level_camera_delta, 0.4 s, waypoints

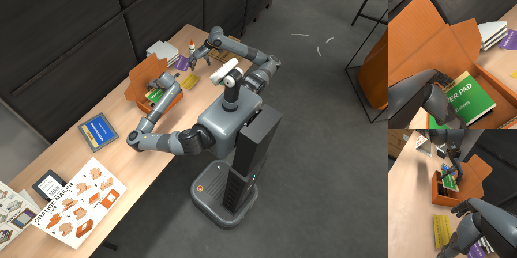R -4 1182 1164, 0 100 -1, -97 0 -26, 94, tips 16 -9 123, 29 102 125, 6 102 124, -18 102 121. L -253 1222 1001, 0 100 0, 76 0 -65, 96, tips 18 12 122, 29 -105 124, 6 -105 125, -18 -105 121. Base. Camera 2237, -3 86 51, 100 4 0

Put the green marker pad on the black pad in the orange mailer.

R500500500500500500501t500500501i500500500m500500500r500500500 L497535505502499503490t500467505i500519504m500507501r499506501 B500500500
